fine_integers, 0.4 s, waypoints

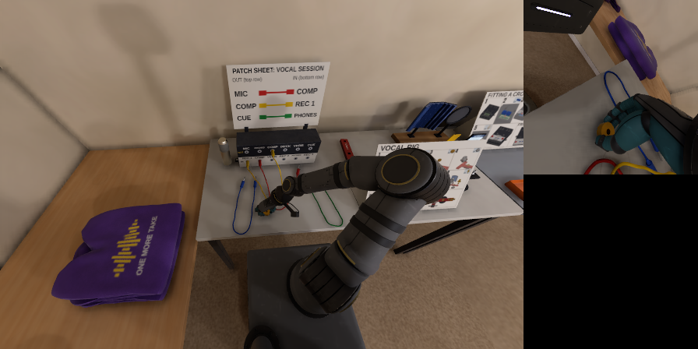R 339 102 18, 14 -10 -99, -5 99 -11, 23, tips 13 22 105, 18 56 105, 3 58 106. Base. Head -5 52. Camera 14 152 700, 61 -5 -79, -9 -100 0
33868,10225,1787,-814,30014,-1562,2259,1315,2204,10454,1810,5596,10495,278,5849,10568,0,0,0,-854,9090

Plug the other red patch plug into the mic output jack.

33919,10211,1718,-813,30019,-1576,3355,1312,1528,10446,1815,6354,10490,284,6504,10564,0,-1,0,-852,9090
